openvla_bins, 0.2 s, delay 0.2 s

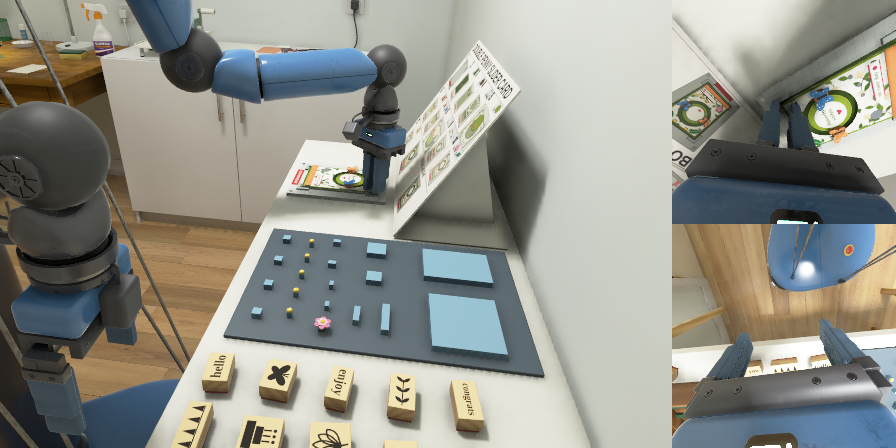R -229 141 440, -12 85 52, 6 -51 86, 94. L 76 -79 910, -4 86 51, -65 -41 64, 16. Base. Camera 1226, 4 -86 -52

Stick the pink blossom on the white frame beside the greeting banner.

128 128 128 128 128 128 255 127 118 109 128 130 129 86 128 128 128
